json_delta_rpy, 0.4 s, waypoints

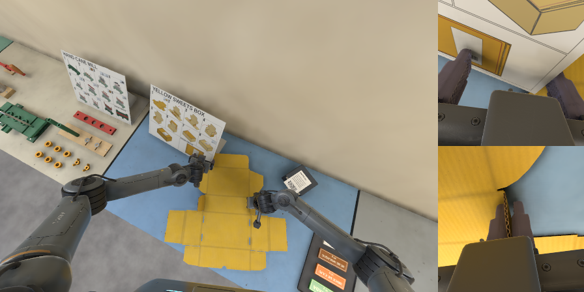R 281 -153 24, 3 11 -99, 4 -99 -11, 9. L 478 116 52, 55 -3 -84, -20 -98 -9, 94. Base. Camera 216 6 945, 36 4 -93, 10 -99 0

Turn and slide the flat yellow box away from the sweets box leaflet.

{"right": {"position": {"x": -8.9, "y": -15.9, "z": -5.0}, "rotation": {"roll": -2.8, "pitch": 0.2, "yaw": -0.7}, "grip": 0.00}, "left": {"position": {"x": 8.5, "y": 16.5, "z": -5.1}, "rotation": {"roll": 0.0, "pitch": 0.2, "yaw": 1.3}}}
